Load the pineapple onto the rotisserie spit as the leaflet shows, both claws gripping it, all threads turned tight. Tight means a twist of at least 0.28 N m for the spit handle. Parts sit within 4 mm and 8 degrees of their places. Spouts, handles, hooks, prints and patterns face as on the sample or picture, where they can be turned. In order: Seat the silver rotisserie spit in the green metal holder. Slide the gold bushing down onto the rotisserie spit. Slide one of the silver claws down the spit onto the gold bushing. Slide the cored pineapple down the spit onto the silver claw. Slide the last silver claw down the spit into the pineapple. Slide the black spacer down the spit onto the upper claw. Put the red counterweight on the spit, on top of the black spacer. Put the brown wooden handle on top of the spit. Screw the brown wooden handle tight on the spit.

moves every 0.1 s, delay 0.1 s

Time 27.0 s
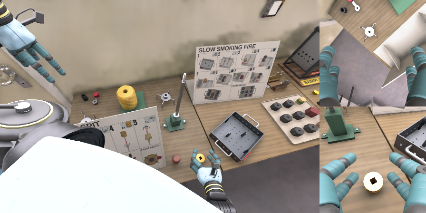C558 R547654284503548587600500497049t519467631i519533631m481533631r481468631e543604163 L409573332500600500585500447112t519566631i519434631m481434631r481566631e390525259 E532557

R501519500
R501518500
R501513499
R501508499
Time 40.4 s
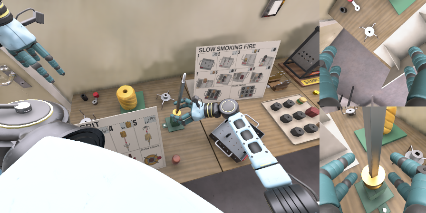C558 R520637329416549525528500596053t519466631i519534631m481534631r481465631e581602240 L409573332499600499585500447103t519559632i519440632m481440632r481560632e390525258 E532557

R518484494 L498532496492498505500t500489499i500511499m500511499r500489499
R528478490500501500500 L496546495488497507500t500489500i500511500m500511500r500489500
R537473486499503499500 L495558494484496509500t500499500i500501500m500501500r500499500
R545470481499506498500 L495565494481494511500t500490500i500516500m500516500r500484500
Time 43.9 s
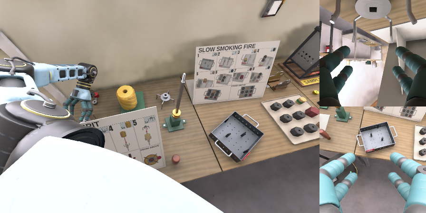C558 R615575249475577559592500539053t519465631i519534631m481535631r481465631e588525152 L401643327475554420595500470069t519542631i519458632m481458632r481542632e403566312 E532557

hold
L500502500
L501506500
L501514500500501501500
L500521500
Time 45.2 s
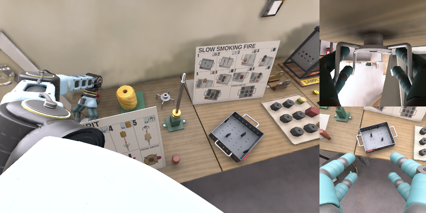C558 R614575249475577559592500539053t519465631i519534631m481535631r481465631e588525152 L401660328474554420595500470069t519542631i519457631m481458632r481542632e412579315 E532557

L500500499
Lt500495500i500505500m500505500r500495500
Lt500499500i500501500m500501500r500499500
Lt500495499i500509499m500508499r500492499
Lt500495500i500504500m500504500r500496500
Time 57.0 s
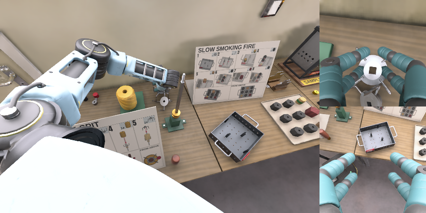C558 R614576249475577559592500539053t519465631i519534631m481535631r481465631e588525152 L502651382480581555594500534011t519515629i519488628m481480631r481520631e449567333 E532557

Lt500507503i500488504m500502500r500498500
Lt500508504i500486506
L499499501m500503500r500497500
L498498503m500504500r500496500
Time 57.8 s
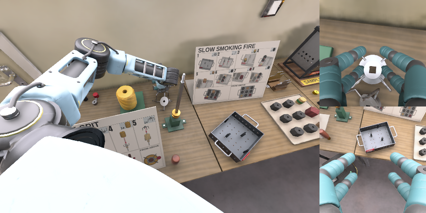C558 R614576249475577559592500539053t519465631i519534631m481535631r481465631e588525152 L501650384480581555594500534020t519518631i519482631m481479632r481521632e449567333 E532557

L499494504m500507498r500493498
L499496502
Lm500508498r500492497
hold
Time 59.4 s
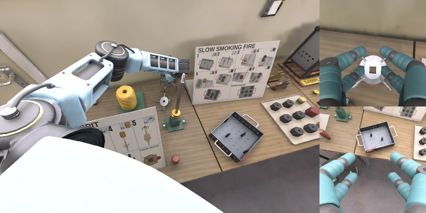C558 R614576249475577559592500539053t519465631i519534631m481535631r481465631e587525151 L514647394480581555594501534020t519518631i519482631m481480632r481521631e463568332 E532557

Lr500487496
Lm500513496
Lm500513495r500486495
hold
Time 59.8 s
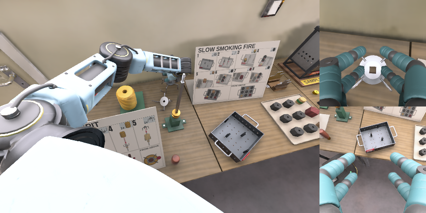C558 R614576249475577559592500539053t519465631i519534631m481535631r481465631e587525151 L516647395480581555594500534020t519518631i519482631m481480632r481521631e466569331 E532557

Lm500514495
Lr500485495
L499501499
L499503499501500500500
L499506499m500515495r500484495
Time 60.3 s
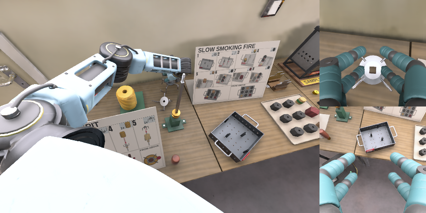C558 R614576249475577559592500539053t519465631i519534631m481535631r481465631e587525152 L516647395480581555594500534020t519518631i519482631m481480631r481520631e466569331 E532557

L499507499501500501500
L499506499
L500504498m500516494r500483494
L499502499
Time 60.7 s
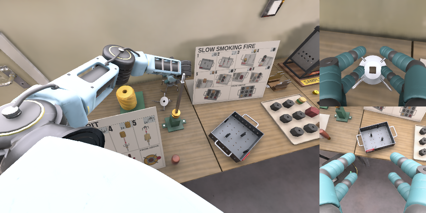C558 R614576249475577559592500539053t519465631i519534631m481535631r481465631e587525151 L516650395479580556594501534020t519518631i519482631m481480631r481520631e467571331 E532557

hold
Lr500482494
L499500499m500517494
hold
Lt500506500i500494500m500512495r500487495
Lt500512500i500487500m500504496r500495496
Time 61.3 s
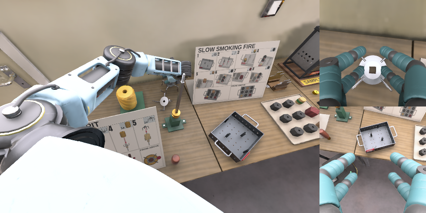C558 R614576249475577559592500539053t519465631i519534631m481535631r481465631e588525152 L516650395479580556594501534020t519518631i519482631m481480631r481520631e468571331 E532557

Lt500511500m500502497r500497496
Lm500501498r500499497
Lm500499499r500501499
Lm500498499r500502499
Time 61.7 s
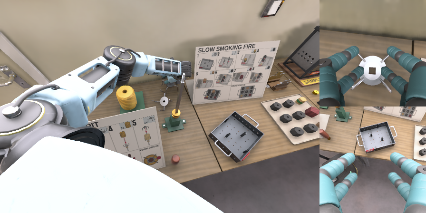C558 R614576249475577559592500539053t519465631i519534631m481535631r481465631e587525152 L516650395479580556594501534043t519530631i519470631m481478629r481521629e468571330 E532557

Lm500497500r500504500
Lm500494501r500506501
Lm500494502r500507502
L498496500m500495502r500506502
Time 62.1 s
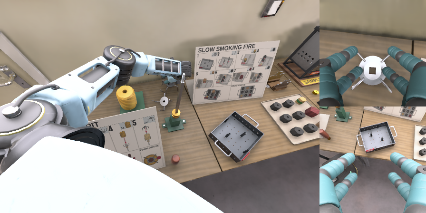C558 R614576249475577559592500539053t519465631i519534631m481535631r481465631e587525152 L516650395479580556594501534045t519530631i519469631m481474630r481526629e468571331 E532557

L498492499500499500500t500505500i500495500m500492501r500509501
L497486497500496499500t500512500i500488500m500486501r500514501
L496483493499492499500m500488500
L493479488498486499500
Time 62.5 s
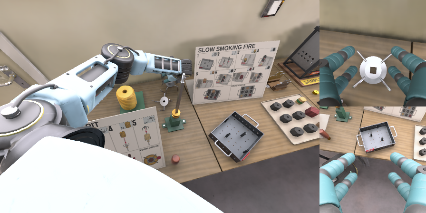C558 R614576249475577559592500539053t519465631i519534631m481535631r481465631e587525152 L516647394478580555593501536060t519538631i519463631m481463631r481537631e467570331 E532557

L491478483497480499500
L488480478497473498500
L486483475496468497500
L485487473496465497500
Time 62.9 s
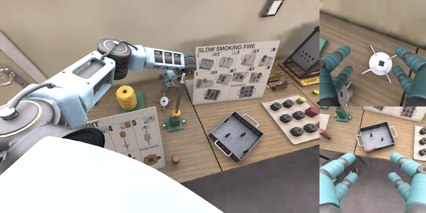C558 R614576249475577559592500539053t519465631i519534631m481535631r481465631e587525152 L512640388467583546581500559068t519542631i519458631m481458631r481542631e466567332 E532557

L484490472496465496500
L484494471496465496500
L483497470497464496500e495500501
L482500470497464496500
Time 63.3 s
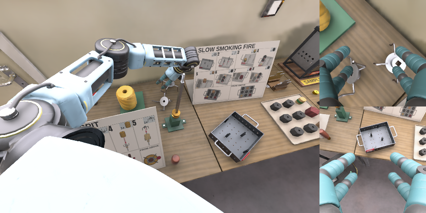C558 R614576249475577559592500539053t519465631i519534631m481535631r481465631e587525152 L507637378456586525550500587069t519542631i519458631m481458631r481542631e465566333 E532557

L482502470498464495500
L482504469498465495500
L482505469499464495500
L481505470499464495500
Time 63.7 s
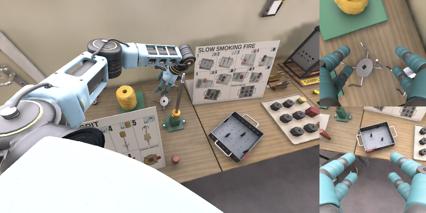C558 R614576249475577559592500539053t519465631i519534631m481535631r481465631e587525152 L501638367455589504509500600069t519542631i519458631m481458631r481542631e460567333 E532557

L481506471500464495500
L483509473500466495500
L487512477501468496500
L491515483501472497500
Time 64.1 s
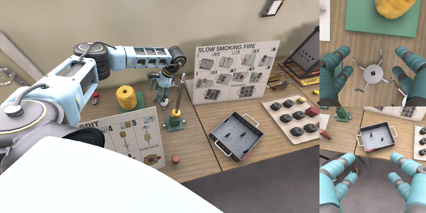C558 R614575249475577559592500539053t519465631i519534631m481535631r481465631e588525152 L495640357463592488467500594069t519542631i519458631m481458631r481542631e450569333 E532557

L495516489501478497500
L498513494501485498500
L500510498500492499500
hold
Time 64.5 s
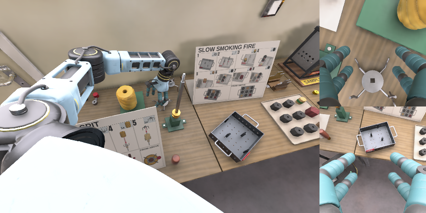C558 R614575249475577559592500539053t519465631i519534631m481535631r481465631e588525152 L494645353470593480444500583069t519542631i519458631m481458631r481542631e445572332 E532557

L500503500500499499500
hold
hold
L499499499
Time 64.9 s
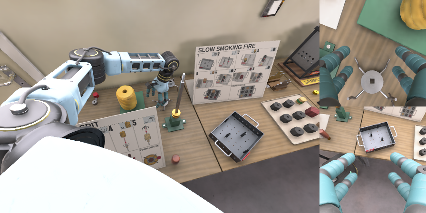C558 R614576249475577559592500539053t519465631i519534631m481535631r481465631e588525152 L494647353471593479443500582069t519542631i519458631m481458631r481542631e445572332 E532557

hold
hold
L501502501
L503505502
L508511505
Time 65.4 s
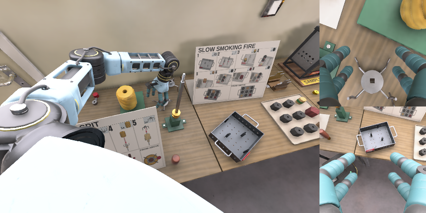C558 R614575249475577559592500539053t519465631i519534631m481535631r481465631e588525152 L495647354471593480443500582069t519542631i519458631m481458631r481542631e445573332 E532557

L512516508
L515522510
L516524511
L515523510501501500500
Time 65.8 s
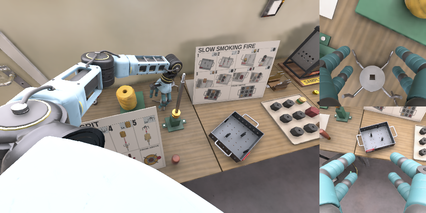C558 R614575249475577559592500539053t519465631i519534631m481535631r481465631e588525152 L499653357471593479443501582069t519542631i519458631m481458631r481542631e452575331 E532557

L513519508
L509513506
L505507503
L501505501i500501500
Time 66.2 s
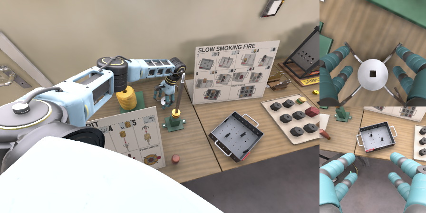C558 R614576249475577559592500539053t519465631i519534631m481535631r481465631e587525152 L504659360470593480443500582070t519543631i519457631m481458631r481543631e462578329 E532557

L499504500
Lt500497500i500505500m500505500r500496500
Lt500493500i500510500m500510500r500490500
Li500511500m500509500r500491500
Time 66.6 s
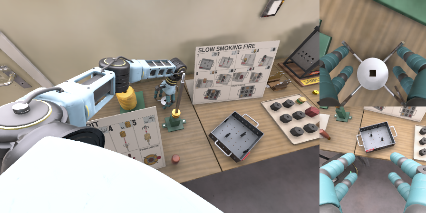C558 R614576249475577559592500539053t519465631i519534631m481535631r481465631e588525152 L505659360471594480444500583073t519544631i519456631m481459631r481542631e464579329 E532557

Lt500493500m500505500r500494500
Lt500493500i500511500m500501500r500499500
Lm500499500r500501500
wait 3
L497500499
L497497499
L498491499
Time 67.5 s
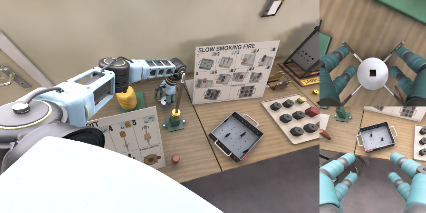C558 R614576249475577559592500539053t519465631i519534631m481535631r481465631e588525152 L504659360471594481444500583071t518543631i519457631m481464631r481537631e464578329 E532557

L498484498
L498483498t500492499i500510499m500510499r500490499
L498485499t500492499i500509499m500512499r500488499
L499491499t500491499i500510498m500513498r500487498
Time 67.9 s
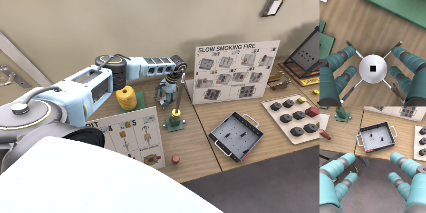C558 R614575249475577559592500539053t519465631i519534631m481535631r481465631e587525152 L504655360471594480444500583053t518536631i519467631m481466631r481535631e461577330 E532557

Lt500491499i500511498m500512498r500487498
Lt500500501i500497501m500495501r500504501
hold
hold
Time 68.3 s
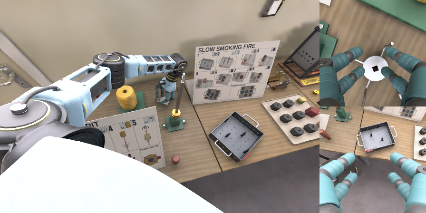C558 R614575249475577559592500539053t519465631i519534631m481535631r481465631e588525152 L504653360470593480444500583034t518526630i519477629m481478629r481523629e460576330 E532557

L499496499
L497491499500501500500t500501500r500501500
L492482499500504500500
L485474499500508500500
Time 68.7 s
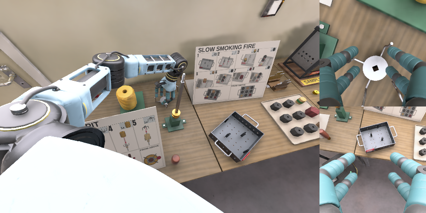C558 R614575249475577559592500539053t519465631i519534631m481535631r481465631e587525152 L504652360470593480444500583044t518530631i519470631m481470631r481530631e460575331 E532557

L474465499500516500500
L463459499500523500500
L451457498499530500500
L444456497499534500500
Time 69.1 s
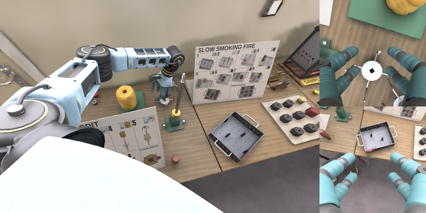C558 R614576249475577559592500539053t519465631i519534631m481535631r481465631e587525152 L497641360468594486459499591044t518530631i519470631m481470631r481530631e448570333 E532557

L440456497499536501500
L439457497499537501500
L439457497499538501500
L439457497499538501500
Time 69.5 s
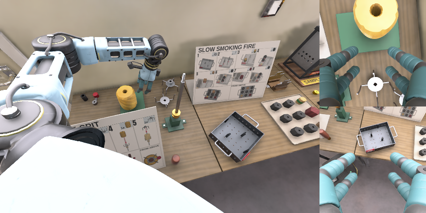C558 R614575249475577559592500539053t519465631i519534631m481535631r481465631e588525152 L477625360465594501500499600044t518530631i519470631m481470631r481530631e426561330 E532557

L439456496500538501500
L439457496500537501500
L439457497500537501500
L439457498499537501500
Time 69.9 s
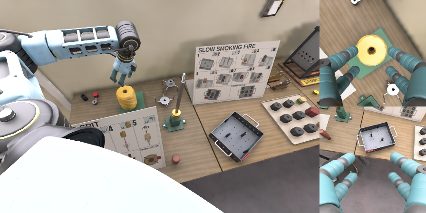C558 R614575249475577559592500539053t519465631i519534631m481535631r481465631e588525152 L456610359469594517545499589044t518530631i519470631m481470631r481530631e404553316 E532557

L439457497499537501500
L441458497500535501500e468496435
L447462497500530501500
L456468498500524501500
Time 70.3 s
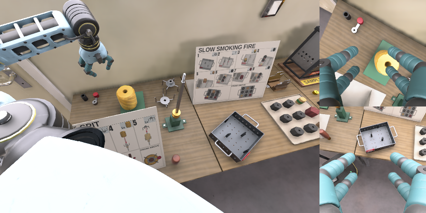C558 R614575249475577559592500539053t519465631i519534631m481535631r481465631e588525152 L435595359479594528580499561044t518530631i519470631m481470631r481530631e389549293 E532557

L469477499500517501500
L480485499500510501500
L490493500
L496497500
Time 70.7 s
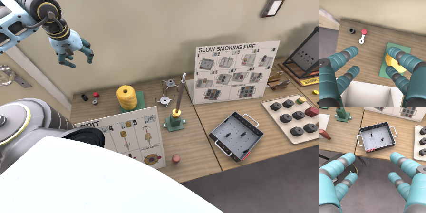C558 R614575250475577559592500539053t519465631i519534631m481535631r481465631e589525152 L423586359486593533592499540044t518530631i519470631m481470631r481530631e385549281 E532557

hold
hold
B500500501
B498501508
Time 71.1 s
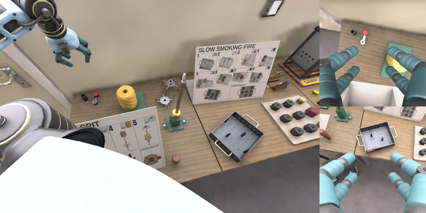C558 R614575249475577559592500539053t519465631i519534631m481535631r481465631e588525152 L421585359486593533592500539044t518530631i519470631m481470631r481530631e385549280 E532557

B495502523
B491504539
B488505552
B485506562
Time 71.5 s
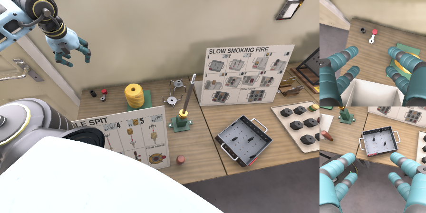C558 R614576249475577559592500539053t519465631i519534631m481535631r481465631e587525150 L421585359486593533592500539044t518531631i519470631m481470631r481530631e386549283 E532557

B484507568
B484507570
B485506567
B486505560
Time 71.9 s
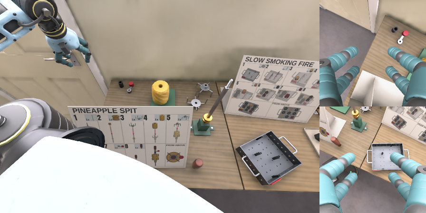C558 R615575249475577559592500539053t519465631i519534631m481535631r481465631e588525150 L422585359486593533592500539044t518530631i519470631m481470631r481530631e388549284 E532557

B489505549
B492504535
B496502519
B501500510
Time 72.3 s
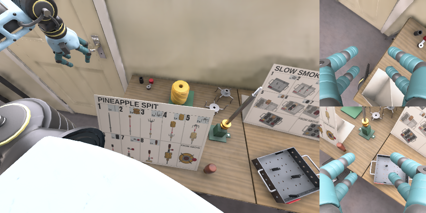C557 R615575250475577559592500539053t519465631i519534631m481535631r481465631e589525152 L422585359486593533592500539044t518530631i519470631m481470631r481530631e386549282 E532557

B509498516
B517496532
B525494548
L502501503 B531494559
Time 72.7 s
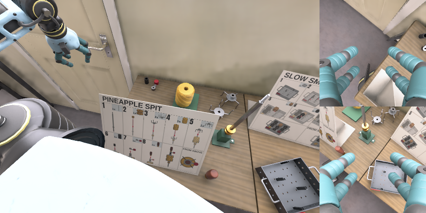C557 R615575250476577560592500539053t519465631i519534631m481535631r481465631e589525153 L422585359486593533592500539044t518530631i519470631m481470631r481530631e386549282 E532557

B535493566
B535493567
B532494562
B527495552
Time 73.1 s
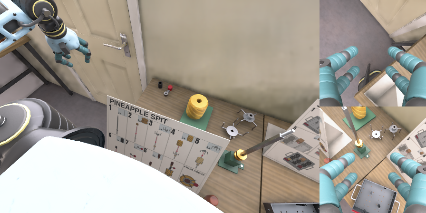C558 R614576249475577559592500539053t519465631i519534631m481535631r481465631e585525148 L421585359486593533592500539044t518530631i519470631m481470631r481530631e384549281 E532557

B520496539
B511498523
hold
hold
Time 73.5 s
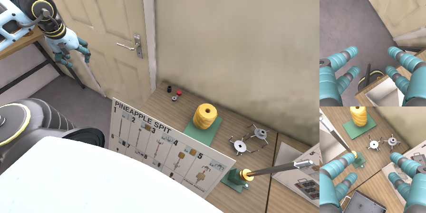C558 R614576249475577559592500539053t519465631i519534631m481535631r481465631e587525151 L421585358486593533592500539044t518530631i519470631m481470631r481530631e384549279 E532557

hold
hold
hold
hold
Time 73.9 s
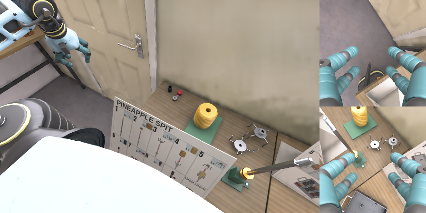C557 R615575250475577559592500539053t519465631i519534631m481535631r481465631e589525153 L422585359486593533592500539044t518530631i519470631m481470631r481530631e385549281 E532557

hold
hold
hold
E493498
